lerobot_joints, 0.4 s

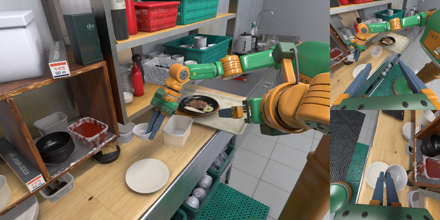R joints 75 6 -51 35 -125 67 -31, 551 -64 208, 48 22 -85, 73 -64 25, 6. L joints 91 51 -65 72 -43 93 -57, 345 129 393, -7 -84 -54, -100 6 4, 80. Torso joints 855. Camera 554 480 623, -9 -86 -51, -99 13 -4
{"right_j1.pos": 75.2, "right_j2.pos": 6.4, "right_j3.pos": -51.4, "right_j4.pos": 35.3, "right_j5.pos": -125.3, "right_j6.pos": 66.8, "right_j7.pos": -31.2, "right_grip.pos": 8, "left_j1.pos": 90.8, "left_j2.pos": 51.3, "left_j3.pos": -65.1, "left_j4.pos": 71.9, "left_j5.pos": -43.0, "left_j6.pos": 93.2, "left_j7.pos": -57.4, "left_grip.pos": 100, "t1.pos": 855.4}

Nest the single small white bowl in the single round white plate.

{"right_j1.pos": 75.4, "right_j2.pos": 6.5, "right_j3.pos": -49.7, "right_j4.pos": 36.0, "right_j5.pos": -126.4, "right_j6.pos": 68.1, "right_j7.pos": -31.2, "right_grip.pos": 0, "left_j1.pos": 92.5, "left_j2.pos": 51.6, "left_j3.pos": -66.8, "left_j4.pos": 72.0, "left_j5.pos": -42.0, "left_j6.pos": 93.3, "left_j7.pos": -57.4, "left_grip.pos": 100, "t1.pos": 812.5}
